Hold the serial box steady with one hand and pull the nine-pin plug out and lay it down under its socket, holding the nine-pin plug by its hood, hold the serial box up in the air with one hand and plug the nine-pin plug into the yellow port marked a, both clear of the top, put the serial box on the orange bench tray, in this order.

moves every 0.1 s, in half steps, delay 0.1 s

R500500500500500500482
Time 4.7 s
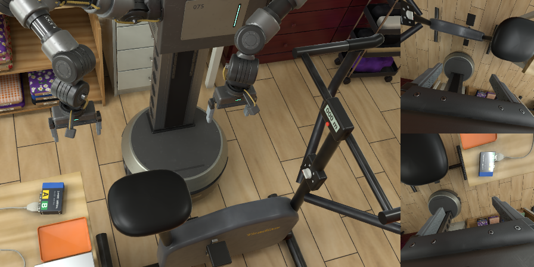C556 R449793432500600500405500470110e411702476 L558779451500600500405500470110e596680499

R496506497497502499500
R488514495495504498500
R474532490489506497500
R461552483482510496500
R448568476476514495500
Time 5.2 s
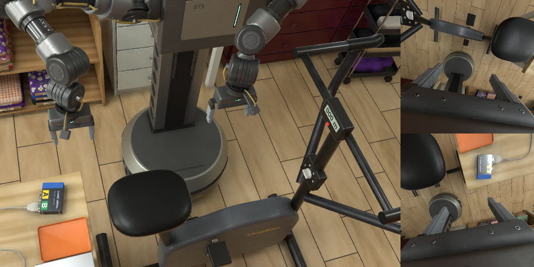C556 R445798430502600494404500473092e408706478 L558779451500600500405500470110e596680499

R439578472472516495500
R442574475475514496500
R458560482480512497500
R469550485483510498500e470584533
R473550485486508499500e481554527
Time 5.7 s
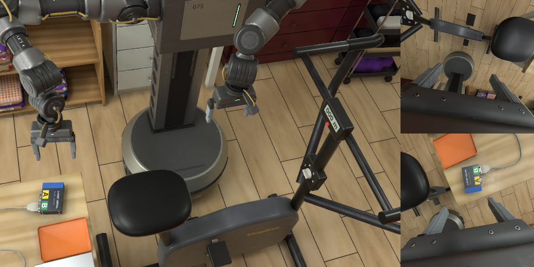C556 R431817424504596474401500486092e393731487 L558779451500600500405500470110e596680499

R477562488488506500500e490540515
R483572494491504500500e496534505
R491560496
R496538500
R500518500
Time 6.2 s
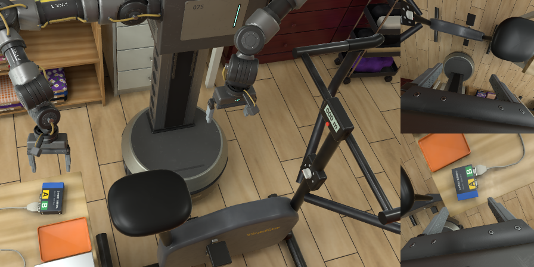C556 R427832422504594466401500489092e390743491 L558779450500600500405500470110e596680499

R503508501500502500500
hold
hold
R500508496
R501522493
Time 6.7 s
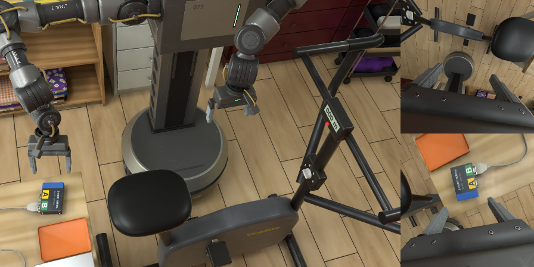C556 R427834422503594466401500490092e390746491 L558779451500600500405500470110e596680499

R502538487
R504550482500502500500
R503556477
R503554477
R503542485
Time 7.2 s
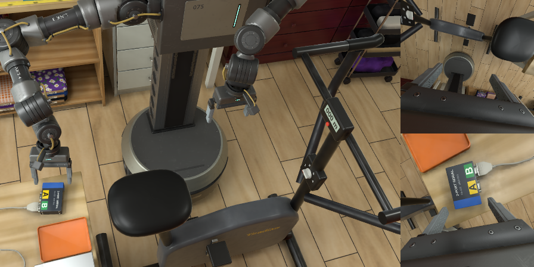C556 R427846417503594466400500491092e392763490 L558779451500600500405500470110e596680499

R502528492498502501500
hold
R502504499
hold
R500500500500500500460
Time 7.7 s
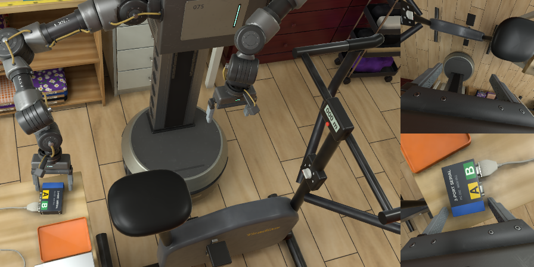C556 R428851415503594466400500492092e394771489 L558779451500600500405500470110e596680499

R500498500500500500460
R500498500500500500460
R500498500500500500460
R500500500500500500460
R500500500500500500490
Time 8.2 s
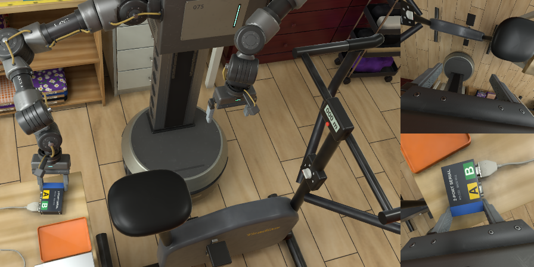C556 R428851415503594466400500492065e394771489 L558779451500600500405500470110e596680499

R501500502500500500490
R501500502500500500490
R500498500 L500500500500500500460
R500492500 L493502499497500504460
R500484500 L483508498496500509460
R502468499 L468516495495498516460
R503456501 L453522494492498523466
R505442504 L440526495489496529500
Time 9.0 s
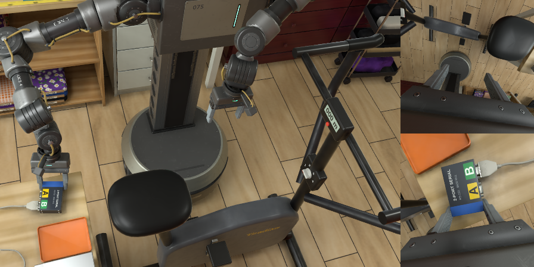C556 R427848415503594466400500492065e394769489 L554781450494600498405493469076e598682497

R510432506501498497500 L430528493486496533500
R520428512502494495500 L428528490486496533500
R530430520501492493500 L428530490485496536500
R541438528502490492500 L426530491485496536500
R553446533503488489500 L429528492485496536500
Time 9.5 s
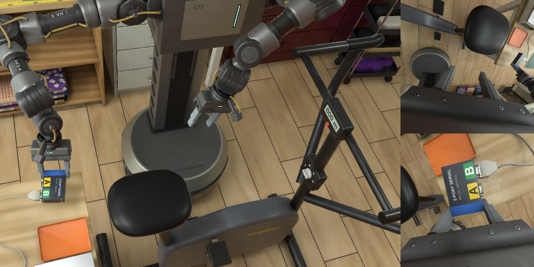C556 R431831418507594467401503488065e391757489 L536789447466593486412463469056e605691489

R560456538504488486500 L428528490486496536500
R565466542503486485500 L428528490487498535500e503562464
R567474543503484485500 L428528490487498535500
R568478544505484484500 L429526492485496534500
R570478543505484484500 L430526493485496534500
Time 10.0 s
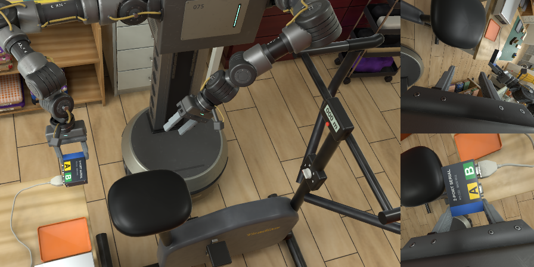C556 R447821428521593471404515477065e390745491 L516797444440576474430435473056e606707479

R571478545505484484500 L431526491486496536500
R570478543503484485500 L431528491485496536500
R566480541503484485500 L431526491486496536500
R554482536504486486500 L437522494488496532500
R543486528503490489500 L446520493490498526500
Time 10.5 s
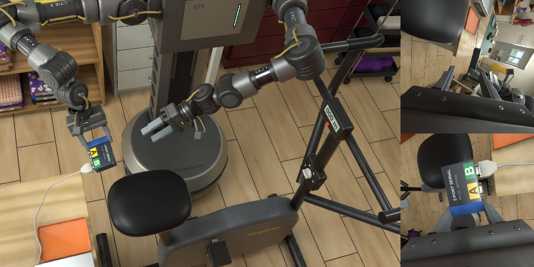C556 R464815440537591479411528464065e390745491 L497804442421550464455413480056e604733472

R531490519501494493500 L463514495490498519500e482564496
R520494512500496496500 L478510498493498513500e485538497
R510496506 L491502500e494518497
R504498503499498498500 Le499508498
hold
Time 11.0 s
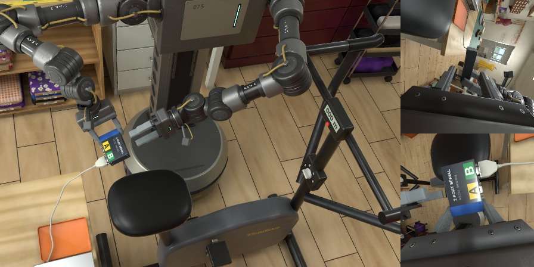C556 R471813445543589483415534460065e391749490 L488807441415535460469406485056e600747471

hold
hold
L500500500
L495502498
L488504495
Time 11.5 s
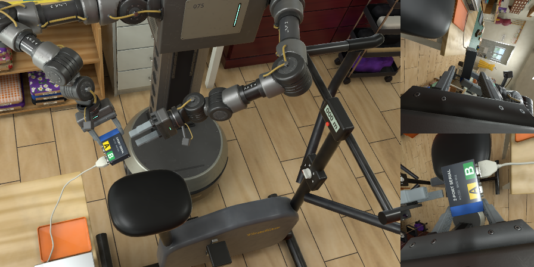C556 R471813445544588483415534459065e390747490 L488807441415535460469406485056e601747471

L476508490
L463514484
L454518480
L452520476
L460516481
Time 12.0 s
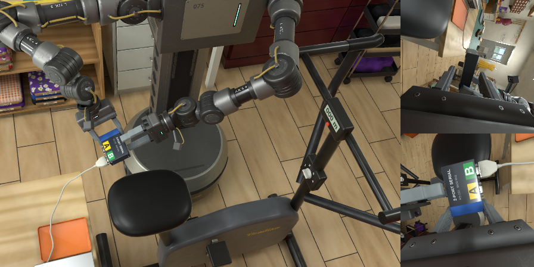C556 R471813445544588483415534459065e390747490 L481810437415535460469406485056e593751471

L473512488
L486506492498498501460
L496502497498498501460
L498500501500500500460
L500498500500500500460
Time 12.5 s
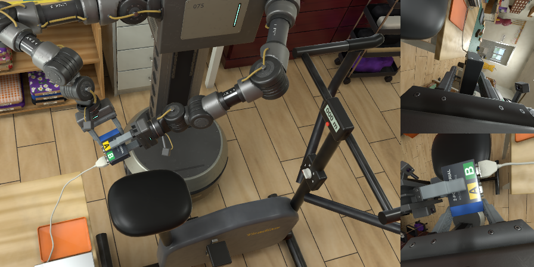C556 R471813445544588483415534459065e390747490 L474813434415534459469406485042e586756473

R502496499 L503500501500500500472
hold
L503502501
hold
R502496499499500498520
hold
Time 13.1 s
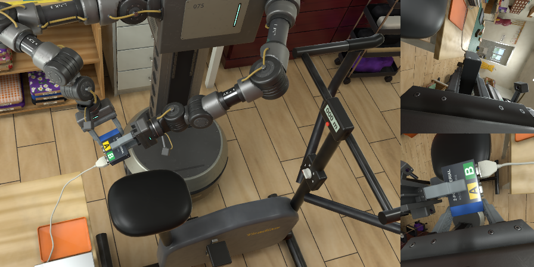C556 R471813445543588483415534459065e390748490 L474812434415534459470406485026e586756473

R502496499
hold
R503500501500500500500
hold
R498494501
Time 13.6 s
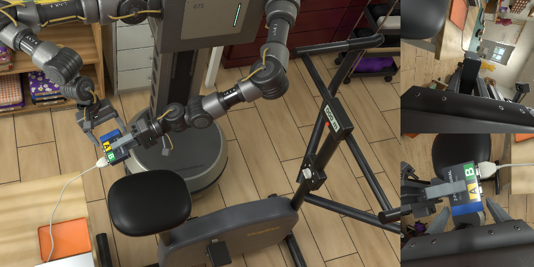C556 R471813445544588483415534459085e390747490 L474813434415534459469406485026e586756473

R491482505
R484462509e496402525
R472438511498496501500e501376543
R471438502497480502468
R482464485490456503500
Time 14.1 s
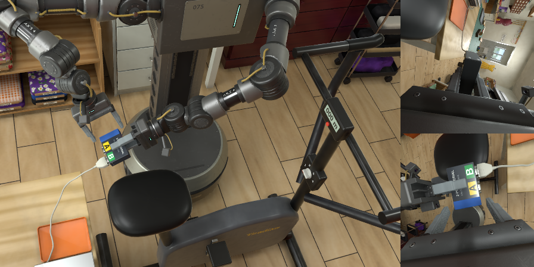C556 R468806446544588483416534458085e390729495 L474813434415534459469406485026e586756472

R491492471486442503500
R495506466487442505500e510518460
R499508469487444505500e521484456
R501506469487440505500 L501498502500500500500
R503504469485436506500
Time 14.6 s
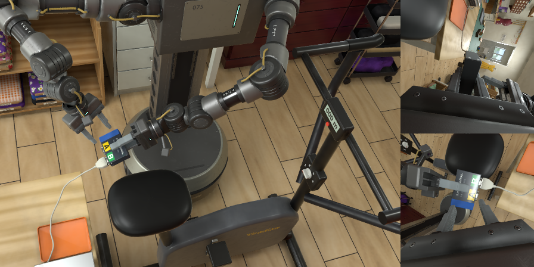C556 R465802439546589495444524421053e393726490 L473813433415534459469406485026e586756472

R501508465483434507500
R499510462482432505500
R496510461484432504500
R496508463484434504500
R498506467484438504500
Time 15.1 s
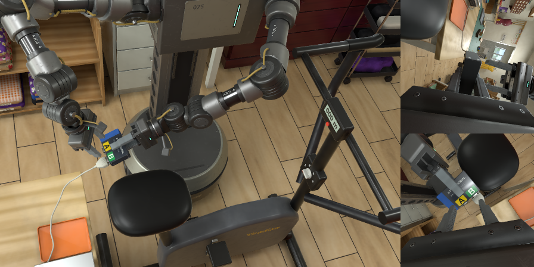C556 R464804429540591509500510400053e408711474 L474813434416535459469406485026e586756472

R498506471485446506500
R499504478489460504500
R498504488492476502500
R499502494497490502500
hold
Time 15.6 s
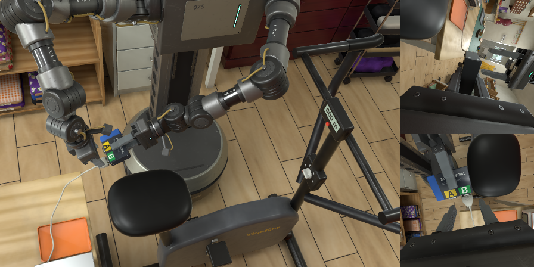C556 R464806422531594515542500409053e420705464 L474813434415534459469406485026e586756472

R501498502500500500500
L503498501
hold
hold
hold
L501498502
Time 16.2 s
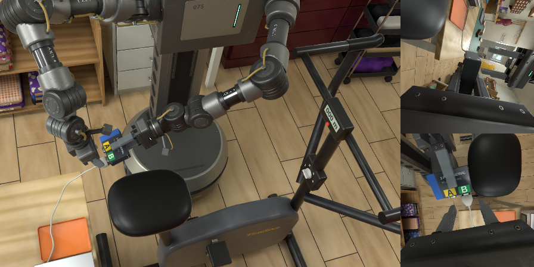C556 R464806422531594515543500410053e420705464 L474813434415534459469406485026e586756472

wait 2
R504512503
R507526505
R513540507
R516546507
R515542506
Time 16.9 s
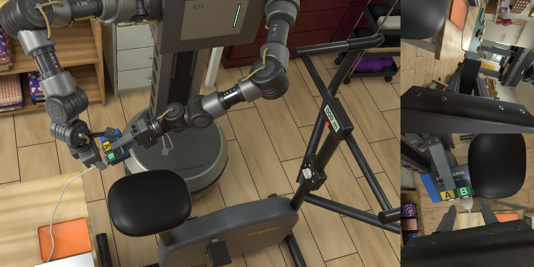C556 R466812423531594515544500410053e421708462 L474813434416535459469406485026e586756472

R510532506
R506516503
R502504503
hold
R501498502500500500460
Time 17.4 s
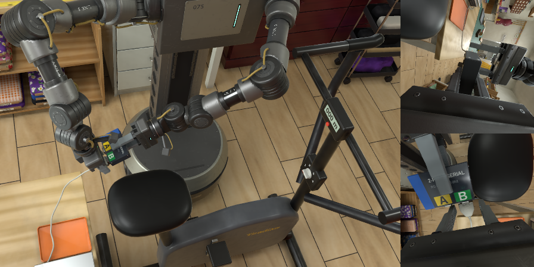C556 R468818424531594515543500410053e421712459 L474813434415534459469406485026e586756472

R500498500500500500460
R500500500500500500460
R500500500500500500460
R501500502500500500466
hold
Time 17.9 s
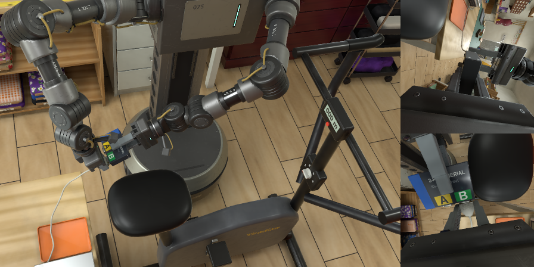C556 R468818424531594515543500410030e421712459 L474813434416535459469406485026e586756472

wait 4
R497500499
R494502497
R487504493
R482508492
R477510488
R472512486
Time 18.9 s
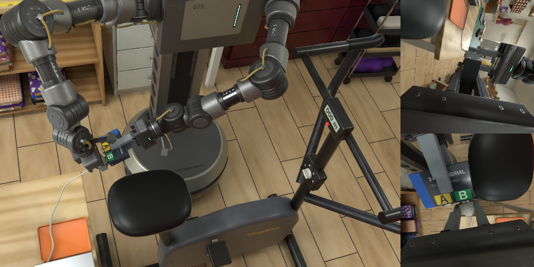C556 R466818424532593516544500410030e421712459 L473813434415534460469406485026e585756473

R466516485499500503500
R458524482497500506500
R443542479491500517500 L500498500
R432560481485500527500
R432568481484500532500
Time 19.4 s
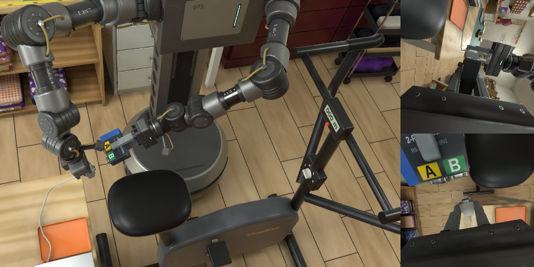C556 R455825419526596512544500410030e421715457 L474813434415534459469406485026e586756472

R436570483483498535500
R449570487486498528500
R466568492490500519500
R482560496
R495548498
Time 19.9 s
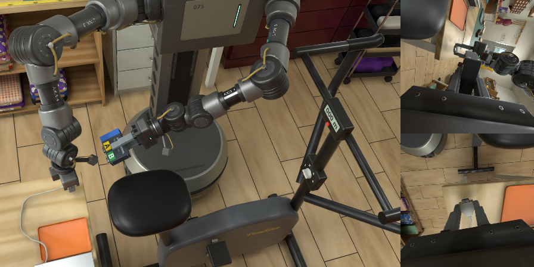C556 R441844415501600501544500410030e426724450 L474813434415534459469406485026e586756472

R500532500e511520487
R501520502498500501500e516504489
R503512501e533494481
R503508501e545488477
R500504500e532490484
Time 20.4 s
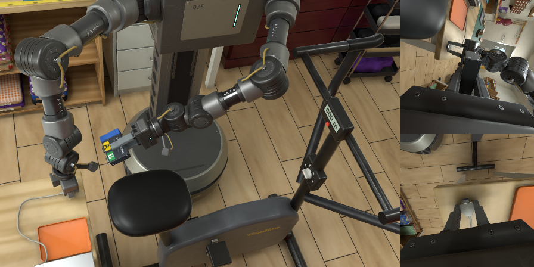C556 R440852415500600499544499410030e431728446 L474813434415534459469406485026e586756472

hold
hold
hold
R500500500
hold
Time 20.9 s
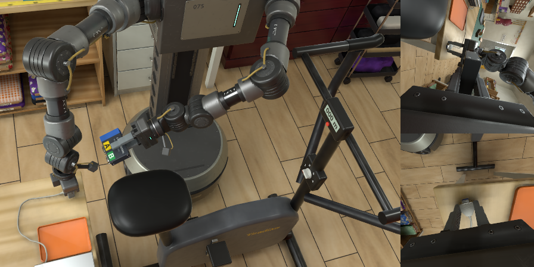C556 R440852415500600499544499410030e435726444 L474813434415534459469406485026e586756472

hold
hold
R500500500500500500524
hold
hold
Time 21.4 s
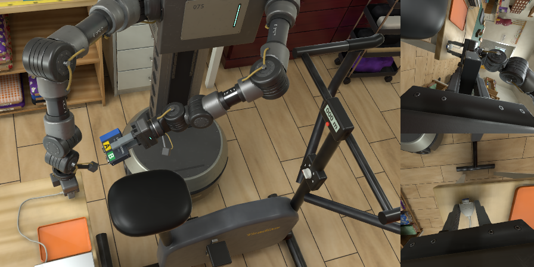C556 R440853415500600499544499410041e435726444 L474813434415534459469406485026e586756472

hold
hold
R501494502
R501488502
R501476502
R500464500
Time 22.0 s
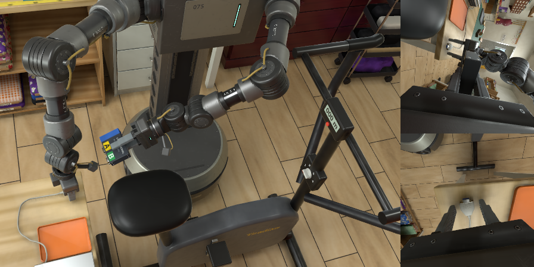C556 R440852415500600499544499410054e435725444 L474813434415534459469406485026e586755472

R501466502e484478516
R501474502e481486515
R500486500e489494509
Re497498502
hold
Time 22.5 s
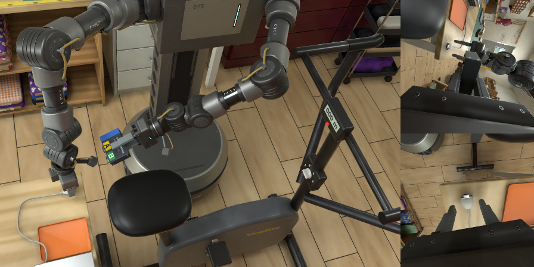C556 R440844415500600499544499410054e432720448 L474812434415534459469406485026e586755472

hold
R501506502500502500500
R500516500500504500500
R502526499500506500500
R501530497500506500500
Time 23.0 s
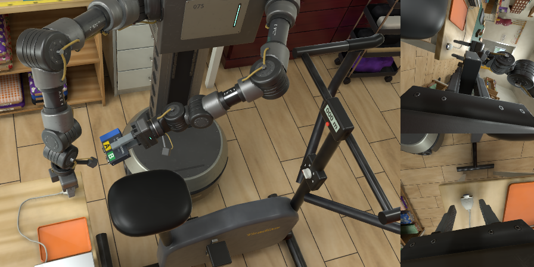C556 R440846415500600499543500410054e432722447 L474813434415534459469406485026e586755472

R499528498500506500500
R500520500500504500500
hold
R501502502
hold
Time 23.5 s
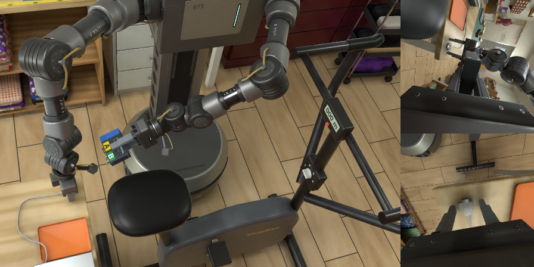C556 R440852414500600500539500408054e433727445 L474813434415534459469406485026e586755472

R501500502500500500460
R500498500500500500460
R500498500500500500460
R501500502500500500460
R501500502
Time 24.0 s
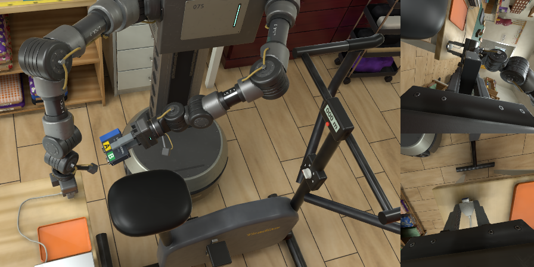C556 R440852414500600500539500408030e432727445 L474813434415534459469406485026e586755472

hold
hold
R500502500e509500495
Re510500494
hold
hold
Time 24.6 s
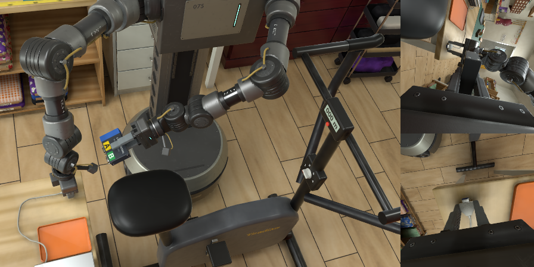C556 R440852414500600500539500408030e433727445 L474813434415534459469406485026e586756472

R500492500
R501478502
R505452504501500497500
R509428509502500495500
R523416521507498487500
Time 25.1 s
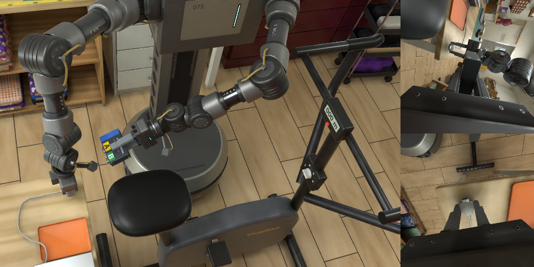C556 R440847415501600500539500408030e432723447 L474813434415534459469406485026e586756472

R536414535511496478500
R545424544514496472500
R550436548515496469500e465464545
R551446547514496472500
R548454542512496477500
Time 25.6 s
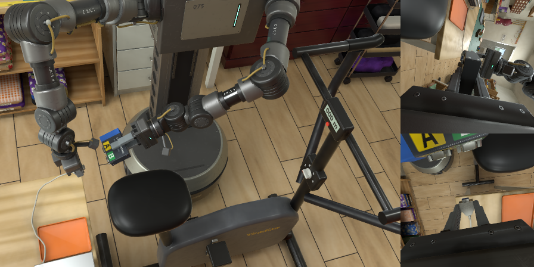C556 R449827424521598508542499409030e424709458 L474813434415534459469406485026e586756472

R542468529508498486500
R534480520503498494500
R527488515
R519492510
R512496505
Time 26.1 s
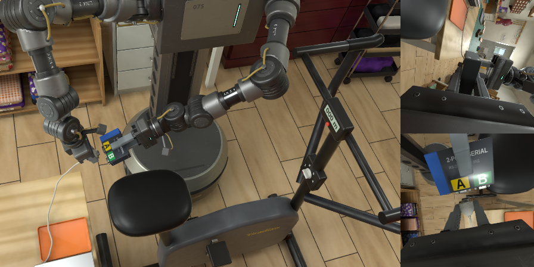C556 R459819431531594515544499410030e421705463 L474813434415534459469406485026e586755472

R505498502
hold
hold
R503498501
R505498502
R506498503
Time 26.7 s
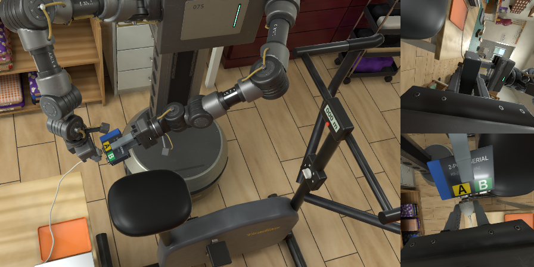C556 R461818432531594515544500410030e422705463 L474813434415534459469406485026e586755472

R505498504
R506496503
R507496505
R510496506
R513494507
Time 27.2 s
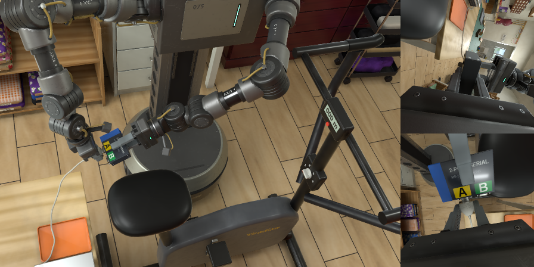C556 R462818432531594514544500410030e422704463 L474813434415535459469406485026e586755472

R515494506
R517492506
R518492508
R519492510
R518492508
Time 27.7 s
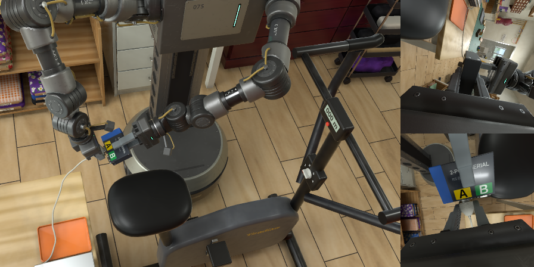C556 R464817433530595514543500410030e423703463 L475812434415535460469406485026e587755472

R516494507
R516494507
R515494506
R508496502
R502500499
